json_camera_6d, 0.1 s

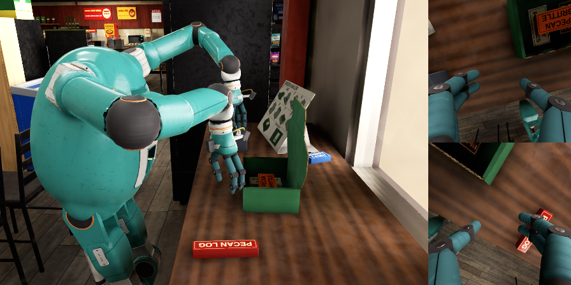R 34 106 917, 11 93 36, 54 25 -80, 63, tips 0 -41 146, 12 39 146, -12 39 147. L 91 -57 1277, 15 95 26, -37 30 -88, 67, tips 0 43 146, 12 -41 147, -12 -41 147. Base. Camera 527, -1 -95 -32
{"right": {"position": [0.034, 0.106, 0.917], "rotation": [0.837, -0.282, 0.470, 0.537, 0.253, -0.805], "gripper": 0.063, "thumb": [0.000, -0.041, 0.146], "index": [0.012, 0.039, 0.146], "middle": [-0.012, 0.039, 0.147]}, "left": {"position": [0.091, -0.057, 1.277], "rotation": [0.918, -0.035, -0.396, -0.368, 0.301, -0.880], "gripper": 0.067, "thumb": [0.000, 0.043, 0.146], "index": [0.012, -0.041, 0.147], "middle": [-0.012, -0.041, 0.147]}, "base": [0.000, 0.000, 0.000]}

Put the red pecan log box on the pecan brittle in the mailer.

{"right": {"position": [0.032, 0.124, 0.874], "rotation": [0.913, -0.236, 0.331, 0.390, 0.279, -0.877], "gripper": 0.062, "thumb": [0.000, -0.040, 0.145], "index": [0.012, 0.039, 0.146], "middle": [-0.012, 0.039, 0.147]}, "left": {"position": [0.091, -0.057, 1.277], "rotation": [0.918, -0.034, -0.396, -0.368, 0.303, -0.879], "gripper": 0.067, "thumb": [0.000, 0.043, 0.146], "index": [0.012, -0.042, 0.147], "middle": [-0.012, -0.042, 0.147]}, "base": [0.000, 0.000, 0.000]}
